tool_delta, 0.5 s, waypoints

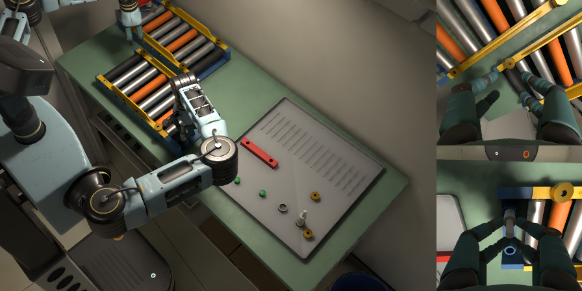R -95 1182 798, -2 100 1, -71 -2 70, 15, tips 19 -15 130, 19 16 130, -19 7 128, -19 -7 128. L -287 1110 1138, 0 100 0, 21 0 -98, 34, tips 19 25 131, 19 -25 131, -19 -24 131, -19 24 131. Base. Camera 1264, 0 85 53, 100 0 0

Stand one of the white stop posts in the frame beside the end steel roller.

R500500512500500500505t500497500i500503500m500503500r500497500 L500500500500500500499t500500500i500500500m500500500r500500500
